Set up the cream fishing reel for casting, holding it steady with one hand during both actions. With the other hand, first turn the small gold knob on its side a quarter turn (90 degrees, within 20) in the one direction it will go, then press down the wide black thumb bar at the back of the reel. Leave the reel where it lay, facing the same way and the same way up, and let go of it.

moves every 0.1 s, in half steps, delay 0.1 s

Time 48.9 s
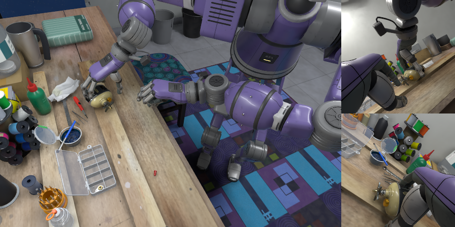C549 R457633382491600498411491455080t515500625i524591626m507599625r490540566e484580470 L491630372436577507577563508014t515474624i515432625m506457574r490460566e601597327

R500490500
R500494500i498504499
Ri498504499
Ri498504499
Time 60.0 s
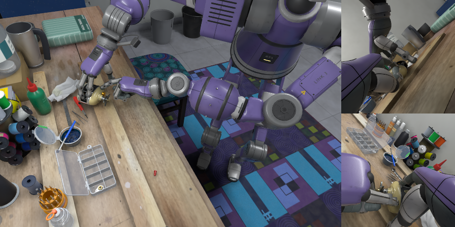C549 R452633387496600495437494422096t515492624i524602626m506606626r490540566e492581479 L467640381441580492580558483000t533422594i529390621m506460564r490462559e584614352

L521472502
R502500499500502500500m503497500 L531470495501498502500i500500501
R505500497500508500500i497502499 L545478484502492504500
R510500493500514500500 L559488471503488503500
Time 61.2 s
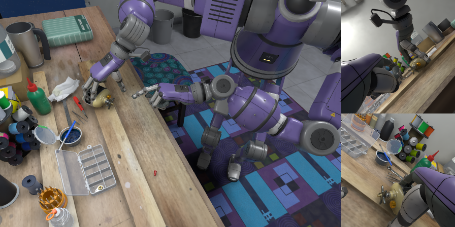C549 R459634382495600497413494451096t515492624i523600625m506607625r490540566e485582471 L496633367438577484577563501000t533422594i529390622m506460564r490462559e611626340

R511500486500522500500i498508498
R507500492500514500500i498507499
R504500500498500501500i497506499m503494502
R499500507497484499500i497504499m503493502 L496500502
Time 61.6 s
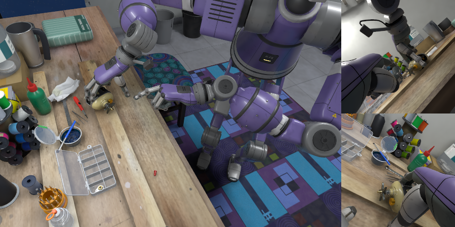C549 R461634379494600498407494464096t515492624i524603623m506609624r490540566e481581464 L497633366438577484577563502000t533422594i529390622m506460564r490462559e611626340

R493500514495470498500i497503499m503492502e534504550 L483502506e483490501
R490502518494464496500i497502500 L467502511e468488508
R488500521493460494500 L447502518e450490521
R487498519493462494500i497501500 L434504524e440492532
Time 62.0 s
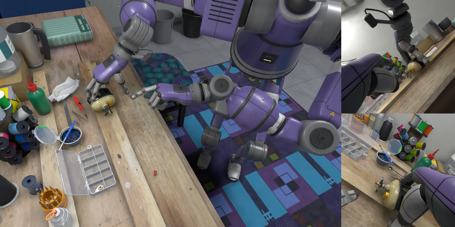C549 R461634381497600494414494449096t515491624i524605624m506606626r490540566e486582472 L493634367438577484578563502000t533422594i529390622m506460564r490462559e608624340

R487498515492470497500i497500500 L427504527e437490540
R491500509495480498500m503499500 L428502525e439488544
R495500504497490499500i497499500 L431502523e443486544
Rm503501499 L443506520e452486540
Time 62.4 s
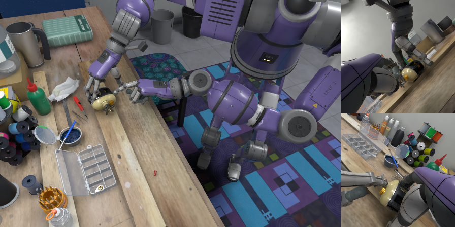C549 R459634384501599490427494432096t515492624i524605625m506602626r490540566e492582479 L480634372438577484578563502000t533422594i529390622m506460564r490462559e595622348

Ri497499500m503502499 L461506516e469492528
Ri497499500m503503499 L481506507e485498516
Rm503504499 L494504501e496502506
Ri496498501 Le499500503
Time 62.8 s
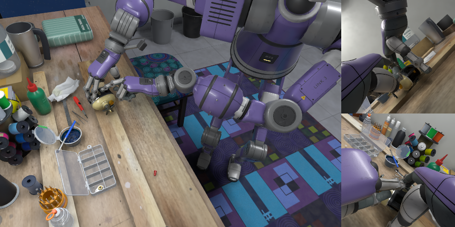C549 R458634384502599489428494430096t515492624i524604625m506603626r490540566e493582480 L469636375438577484578563502000t533422594i529390622m506460564r490462559e587620354

Ri496497501m503504499 L501500502
hold
Ri496496501m504504500
Ri496496501
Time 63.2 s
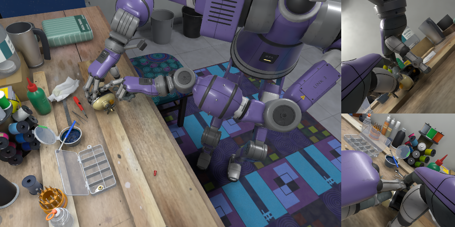C549 R458634384502599489428494430096t515492624i524604625m506604625r490540566e493582480 L469636376438577484577563502000t533422594i529390622m506460564r490462559e587620354

Rm504504500
Ri496496501
hold
Rm503503499
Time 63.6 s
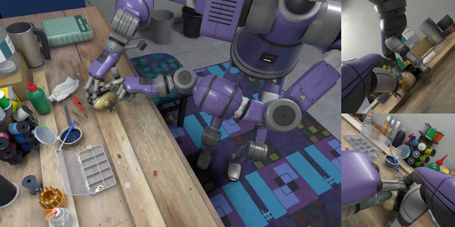C549 R458634384502599489428494430096t515492624i524603625m506606626r490540566e493582480 L469636376438577484577563502000t533422594i529390622m506460564r490462559e587620354

hold
hold
Rm503502499
hold
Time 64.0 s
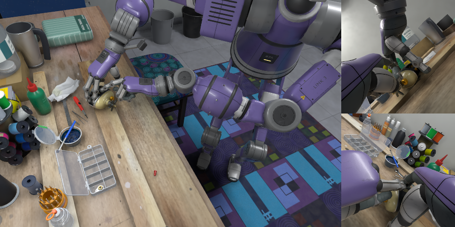C549 R458634384502599489428494430096t515492624i523602626m506607625r490540566e493582480 L469636376438577484577563502000t533422594i529390622m506460564r490462559e587620354

hold
hold
Ri499500500m501499500
Ri500501500m500498500
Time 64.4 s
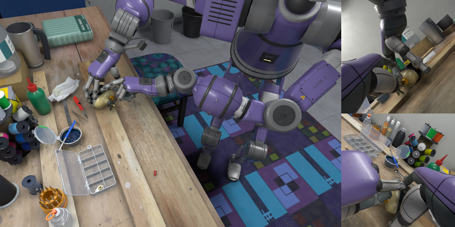C549 R458634384502599489428494430096t515492624i520599626m509610625r490540566e493582480 L469636376438577484577563502000t533422594i529390622m506460564r490462559e587620354

Ri500502499m499497500 L497498499497504497500
Ri501502499m498497500 L497496497490510493500
Ri502501500m498497501 L495494498482516490500
Ri502503499m498499501 L492494497479520488500
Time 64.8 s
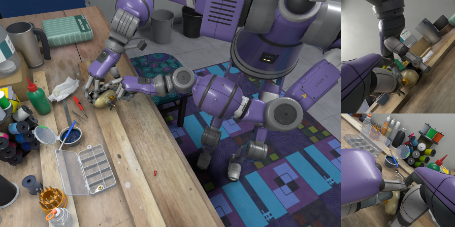C549 R458634384502599489428494430096t515492624i521599626m508607624r490540566e493582480 L468635375439578483579561495000t533422594i529390622m506460564r490462559e586618353

Ri503504499 L492496497479520488500
L496498495482518490500
L497504497490512493500e494482492
L499510498497504497500
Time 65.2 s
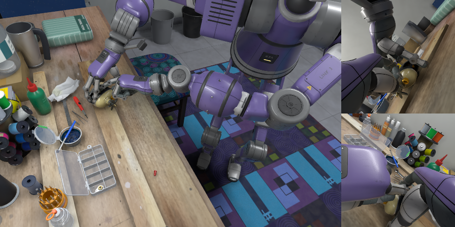C549 R458634384502599489428494431096t515492624i524602626m506607625r490540566e493582480 L467635374443580480582552476000t533422594i529390622m506460564r490462559e583607347

L501512502
R500500500500498500500m500497500 L500508500
R497500499501494502500m500496500 L500506500i501500500
R493500499503490501500t500498499i500502499m500498500
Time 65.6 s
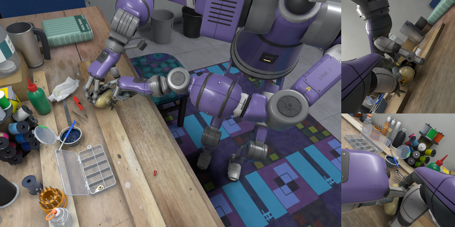C549 R458634384502599489429494430096t515492624i524603625m506606625r490540566e493582480 L467636375443580480582552475000t533422594i528388621m506460564r490462559e583608348

R488498499504484500500 Li501501500
R482498499505476502500t500497499i500503499m500502500
R478498501506472504500 Li501503501
R476500500508470503500t500499500i500503499m500501500 Li501504501
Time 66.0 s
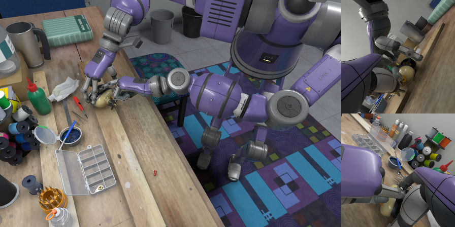C549 R455634384502600493440495420096t515489623i524602625m506605625r490540566e492581479 L467637375443580480582552475000t533422594i528387620m506460564r490462559e583608348

R477502497505470502500t500499500i500502499m500501500 Li501505501
R478506499505470502500
R482510499506474504500e489510485 Le500496500
R487510500505480502500 Li501505502
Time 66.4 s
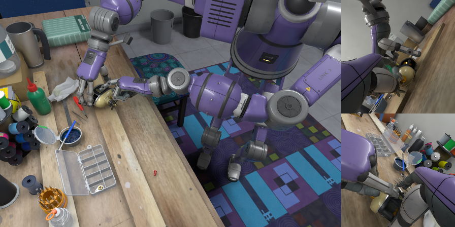C549 R451634384501600497457498410096t515488623i524602625m506606625r490540566e489580476 L467637375443580480582552475000t533422594i529389620m506460564r490462559e583608348

R491506500503486501500
R496506500501492502500
Li501505502
Li501505502
